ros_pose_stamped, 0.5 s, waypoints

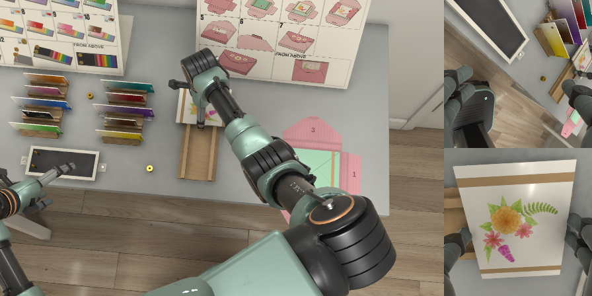R 555 -293 26, 1 -1 -100, 79 -61 2, 105, tips 0 -61 146, 12 61 147, -12 61 147. L 531 119 137, 18 -56 -81, 8 -81 58, 101, tips 0 60 146, 12 -58 147, -12 -58 147. Base. Camera 92 -50 1308, 25 -16 -95, -54 -84 0
right_pose: {position: {x: 0.5548, y: -0.2934, z: 0.0258}, orientation: {x: 0.897, y: 0.442, z: 0.003, w: 0.010}}
right_gripper: {position: 0.1049}
right_thumb: {thumb_x: 0.0000, thumb_y: -0.0608, thumb_z: 0.1455}
right_index: {index_x: 0.0115, index_y: 0.0613, index_z: 0.1468}
right_middle: {middle_x: -0.0115, middle_y: 0.0613, middle_z: 0.1469}
left_pose: {position: {x: 0.5307, y: 0.1186, z: 0.1372}, orientation: {x: 0.949, y: 0.063, z: 0.075, w: 0.299}}
left_gripper: {position: 0.1008}
left_thumb: {thumb_x: 0.0000, thumb_y: 0.0595, thumb_z: 0.1455}
left_index: {index_x: 0.0115, index_y: -0.0584, index_z: 0.1467}
left_middle: {middle_x: -0.0115, middle_y: -0.0584, middle_z: 0.1467}
base: {forward: 0.0000, left: 0.0000, turn_left: 0.000}

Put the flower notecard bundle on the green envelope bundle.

right_pose: {position: {x: 0.5449, y: -0.2977, z: 0.0576}, orientation: {x: 0.897, y: 0.442, z: 0.003, w: 0.009}}
right_gripper: {position: 0.0902}
right_thumb: {thumb_x: 0.0000, thumb_y: -0.0570, thumb_z: 0.1460}
right_index: {index_x: 0.0115, index_y: 0.0587, index_z: 0.1472}
right_middle: {middle_x: -0.0115, middle_y: 0.0586, middle_z: 0.1473}
left_pose: {position: {x: 0.5305, y: 0.1186, z: 0.1374}, orientation: {x: 0.949, y: 0.063, z: 0.074, w: 0.299}}
left_gripper: {position: 0.1007}
left_thumb: {thumb_x: 0.0000, thumb_y: 0.0591, thumb_z: 0.1459}
left_index: {index_x: 0.0115, index_y: -0.0577, index_z: 0.1470}
left_middle: {middle_x: -0.0115, middle_y: -0.0577, middle_z: 0.1470}
base: {forward: 0.0001, left: 0.0000, turn_left: 0.000}
